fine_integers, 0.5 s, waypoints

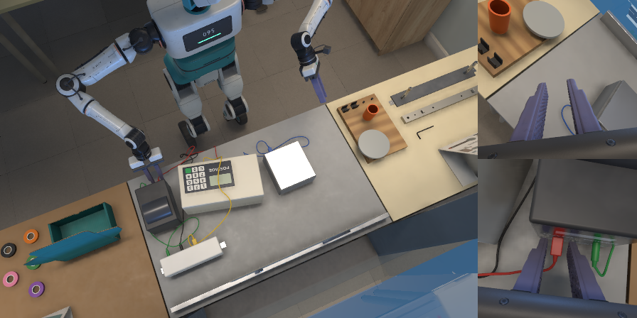R 464 -437 59, 42 -4 -91, -11 -99 0, 30. L 512 332 214, 68 14 -72, 62 -63 46, 30. Base. Camera 993 -302 1458, -31 15 -94, 47 88 -1
46428,-43718,5901,30412,-1607,6751,2974,51198,33199,21445,24531,12360,10649,2982,0,0,0

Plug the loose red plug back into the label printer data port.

42973,-43369,12953,30293,-1545,6422,2974,51198,33201,21439,24530,12360,10648,2982,-1,2,0
